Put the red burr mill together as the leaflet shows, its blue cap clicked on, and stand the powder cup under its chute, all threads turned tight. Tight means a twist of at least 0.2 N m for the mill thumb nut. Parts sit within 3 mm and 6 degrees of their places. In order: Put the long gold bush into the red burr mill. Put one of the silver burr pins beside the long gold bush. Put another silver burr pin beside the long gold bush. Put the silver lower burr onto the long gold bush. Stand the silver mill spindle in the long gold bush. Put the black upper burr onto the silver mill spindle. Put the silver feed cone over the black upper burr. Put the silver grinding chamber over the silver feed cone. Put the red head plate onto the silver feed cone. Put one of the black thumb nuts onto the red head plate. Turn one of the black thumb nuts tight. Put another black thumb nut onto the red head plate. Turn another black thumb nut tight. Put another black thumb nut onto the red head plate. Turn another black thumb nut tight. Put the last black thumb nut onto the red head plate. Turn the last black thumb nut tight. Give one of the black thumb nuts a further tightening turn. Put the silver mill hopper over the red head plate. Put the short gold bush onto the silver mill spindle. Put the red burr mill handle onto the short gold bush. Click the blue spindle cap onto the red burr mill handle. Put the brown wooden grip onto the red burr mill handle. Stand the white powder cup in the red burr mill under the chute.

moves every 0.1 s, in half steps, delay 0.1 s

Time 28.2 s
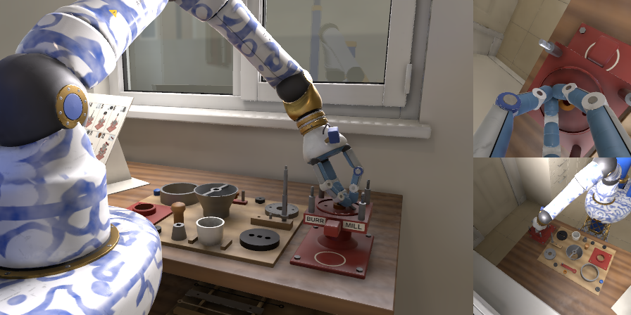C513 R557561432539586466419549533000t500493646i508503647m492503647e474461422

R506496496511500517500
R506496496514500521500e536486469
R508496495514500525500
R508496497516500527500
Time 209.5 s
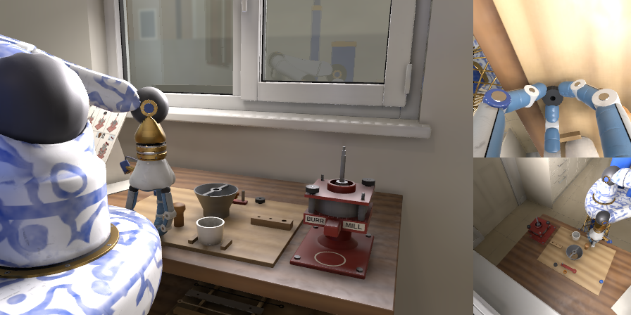C513 R459581441499600501593500537018t500484646i515508646m485509645e386492416

hold
R500480500
R502458500
R514442501500498500500e506470496
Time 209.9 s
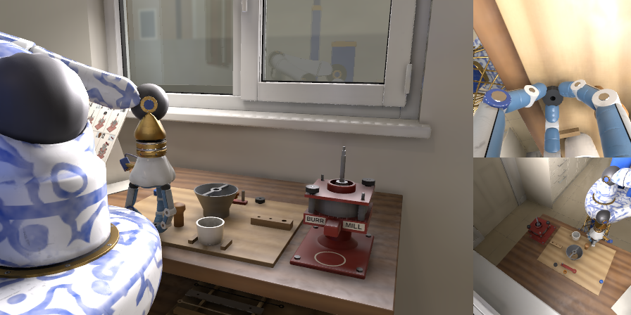C513 R459577441500600501593500537018t500484646i515509646m485509645e386489415

R530434504500492500500e519468507
R557436506500472500500e542466527
R579442506500452500500
R589452509500432500500
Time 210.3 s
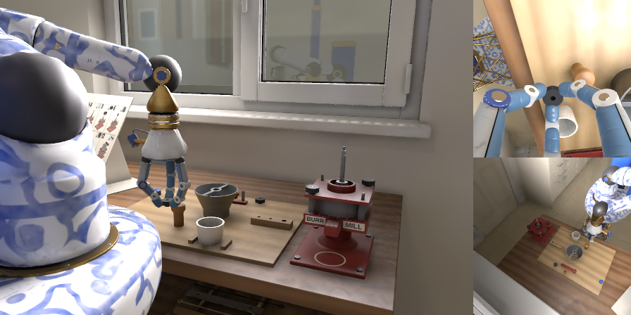C513 R470563441499600501584500555018t500484646i515509646m485509645e394482420

R591458509500416498500e581460540
R591462507500410498500e583464534
R591466509500410498500e586464527
R593470509500410498500e588464521
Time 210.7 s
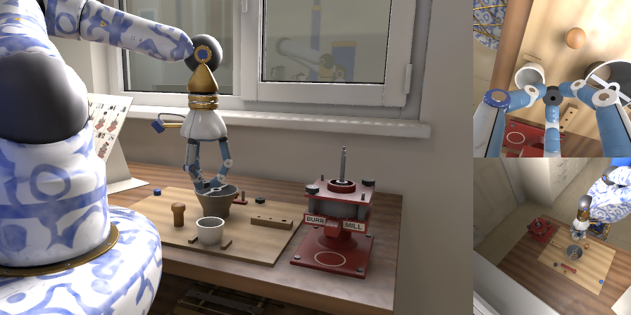C513 R490555443499600501534499594018t500484646i515509646m485509645e413473428

R593472507500410498500e592468517
R595474507500408498500e593472513
R593476509500410498500e591476507
R593478509500410498500e593480503
